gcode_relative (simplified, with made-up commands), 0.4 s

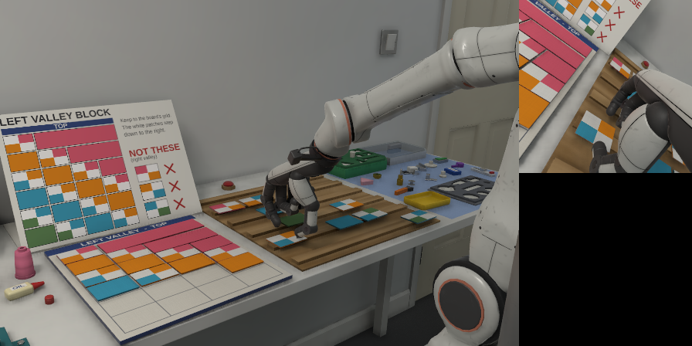R 513 -20 36, -2 0 -100, 100 -2 -2, 33, tips 22 28 161, 22 105 162, 9 62 105, -14 57 94, -30 55 85. Base. Camera -243 666 479, 75 -60 -30, -62 -78 2

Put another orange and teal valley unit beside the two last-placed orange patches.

G91 G1 X0.9 Y-0.2 Z-9.1 A0.0 B0.0 C0.0 S33.5
